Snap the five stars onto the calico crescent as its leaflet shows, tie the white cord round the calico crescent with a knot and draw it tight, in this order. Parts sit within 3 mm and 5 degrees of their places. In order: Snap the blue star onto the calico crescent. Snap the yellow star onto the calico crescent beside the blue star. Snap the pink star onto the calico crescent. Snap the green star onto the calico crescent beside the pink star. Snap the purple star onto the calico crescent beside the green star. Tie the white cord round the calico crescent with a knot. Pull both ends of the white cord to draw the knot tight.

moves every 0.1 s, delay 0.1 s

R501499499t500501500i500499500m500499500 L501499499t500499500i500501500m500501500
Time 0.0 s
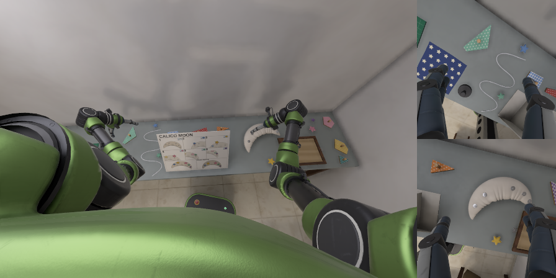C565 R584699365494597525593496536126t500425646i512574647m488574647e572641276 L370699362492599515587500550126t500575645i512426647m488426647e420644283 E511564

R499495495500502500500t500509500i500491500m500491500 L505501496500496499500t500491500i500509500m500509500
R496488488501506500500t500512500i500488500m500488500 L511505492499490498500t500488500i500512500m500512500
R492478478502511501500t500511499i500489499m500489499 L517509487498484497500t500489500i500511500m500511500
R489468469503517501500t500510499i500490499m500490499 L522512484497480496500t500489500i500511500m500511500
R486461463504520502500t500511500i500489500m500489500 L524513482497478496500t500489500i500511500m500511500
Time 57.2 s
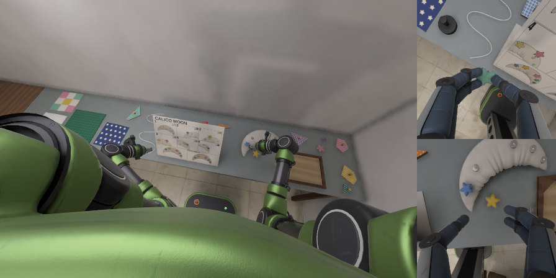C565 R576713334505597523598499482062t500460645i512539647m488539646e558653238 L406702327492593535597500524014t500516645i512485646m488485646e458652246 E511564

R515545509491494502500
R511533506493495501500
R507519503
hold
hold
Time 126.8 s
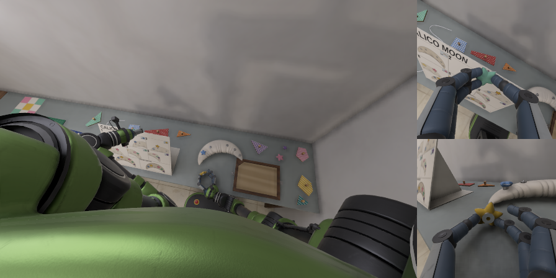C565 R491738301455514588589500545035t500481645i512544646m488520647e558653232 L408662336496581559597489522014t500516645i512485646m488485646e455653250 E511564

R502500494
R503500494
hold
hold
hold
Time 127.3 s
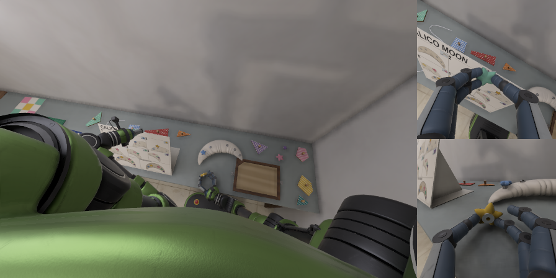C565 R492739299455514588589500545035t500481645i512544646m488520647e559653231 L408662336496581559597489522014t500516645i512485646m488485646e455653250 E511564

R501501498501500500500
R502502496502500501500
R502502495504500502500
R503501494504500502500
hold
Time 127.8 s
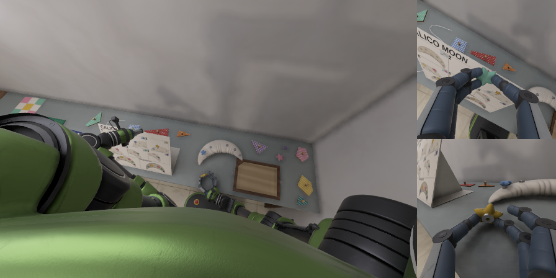C565 R492739298455511589589500545034t500481645i512544646m488519646e557653233 L408662336496581559597489522014t500516645i512485646m488485646e455653250 E511564

R502499497502500501500
hold
hold
hold
R500500500
hold
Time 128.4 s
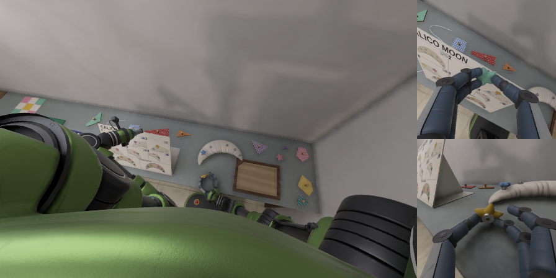C565 R493739297455509589589500545033t500481645i512544646m488519646e555653235 L408662336496581559597489522014t500516645i512485646m488485646e455653250 E511564

hold
hold
Rt500501499m500498499
R500499499t500501500m500500501
Rt500498500i500502500m500502500
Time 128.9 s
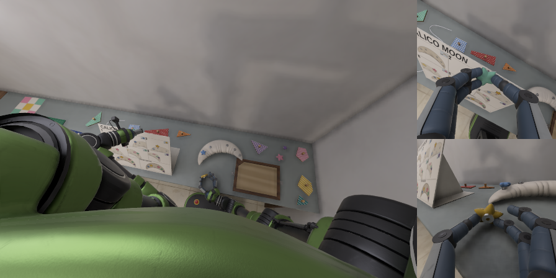C565 R493739297455509589589500545034t500481645i512544646m488519646e555653235 L408662336496581559597489522014t500516645i512485646m488485646e455653250 E511564

Rt500497500i500503500m500503500
Rt500495500i500505500m500504499
Rt500488500i500508500m500512500
Rt500478500i500515500m500521500
Rt500476500i500517500m500523500
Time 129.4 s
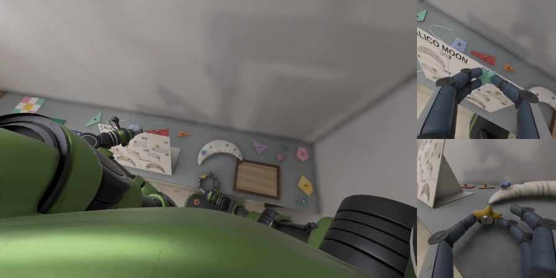C565 R493739297455509589589500545050t500472645i512551646m488528647e555653235 L408662336496581559597489522014t500516645i512485646m488485646e455653250 E511564

Ri500510500
Ri500502500
Ri500496500
Ri500494500
Ri500493500
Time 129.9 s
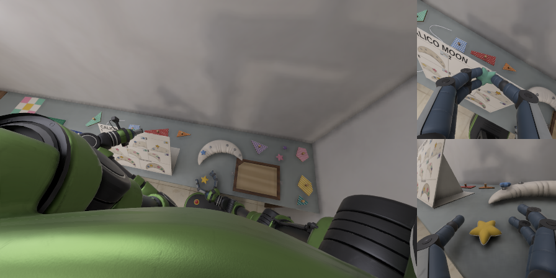C565 R493739297455509589589500545086t500451645i512561646m488547646e555653235 L408662336496581559597489522014t500516645i512485646m488485646e455653250 E511564

Ri500493500
Ri500493500
Ri500493500
hold
hold
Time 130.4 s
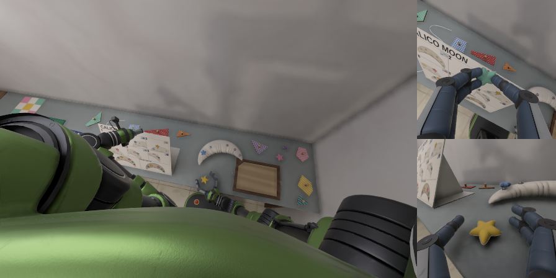C565 R493739297455509589589500545081t500451645i512550646m488548646e555653235 L408662336496581559597489522014t500516645i512485646m488485646e455653250 E511564

R500498499i500498500
hold
R501498499
hold
hold
R500499500
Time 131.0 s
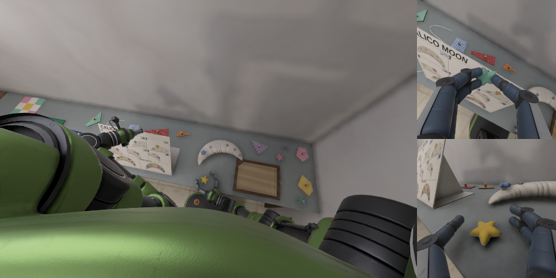C565 R493738297455509589589500545080t500451645i512548646m488548646e556653234 L408662336496581559597489522014t500516645i512485646m488485646e455653250 E511564

hold
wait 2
R500495501497494498500t500505500i500495500m500495500
R501491502494488496500
R503487504492483494500t500505500i500494500m500495500
R504487504491482492500t500505500i500495500m500495500
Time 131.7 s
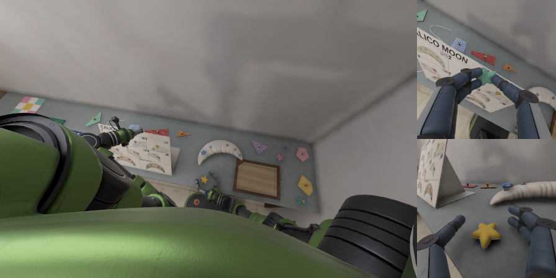C565 R492737297450512586587500550073t500454645i512545646m488544646e560653230 L409662336496581559597489522014t500516645i512485646m488485646e455653249 E511564

R504488505491481491500t500503500i500498500m500498500
R503489504490481490500t500508500i500495500m500494500
R503490504488482489500t500503500i500498500m500498500
R504492503486485487500t500508499i500493500m500493500
R504494502485489485500t500498500i500500501m500501500
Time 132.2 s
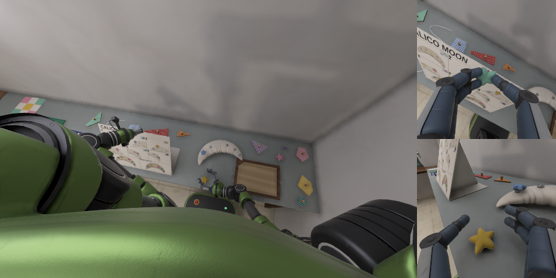C565 R493732299433529568571499571060t500462645i512539646m488539646e561652219 L408662336496581559597489522014t500516645i512485646m488485646e455653250 E511564

R504496501485494483500i500501500m500501500
R503497500485497482500
R503497499485499482500
R502497499485501482500
R502498499484503482500
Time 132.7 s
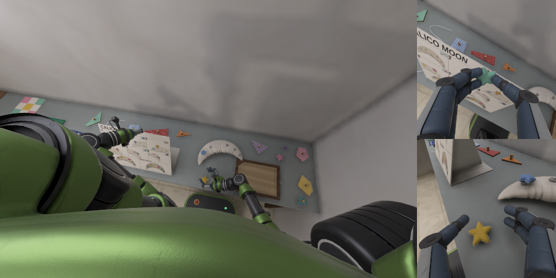C565 R494731299436557552563500577061t500460645i512539646m488538646e562651216 L408662336496581559597489522014t500516645i512485646m488485646e455653250 E511564

R501498498484505483500
R501498498484507485500
R500498497484510487500
R500498497484513488500
R499499496485515490500
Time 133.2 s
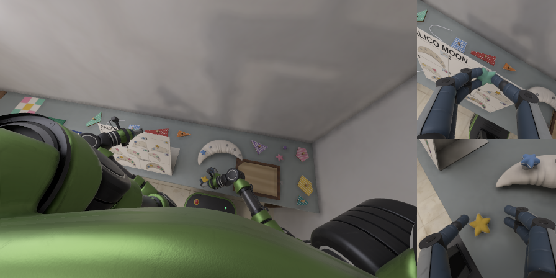C565 R495731298455580541569502572062t500460645i512539646m488538646e564651217 L408662336496581559597489522014t500516645i512485646m488485646e455653250 E511564

R498499496486517492500
R498499496488518493500
R498499496488519494500
R498499495489520494500
R498499495489520494500
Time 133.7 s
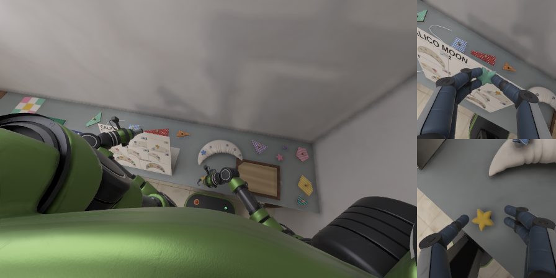C565 R495731297474591532584505554062t500460645i512539646m488538646e565651219 L408662336496581559597489522014t500516645i512485646m488485646e455653250 E511564

R498499495489520494500
R498499496489520495500
R498500496489520495500
R498500496489520495500
R498500496489519495500
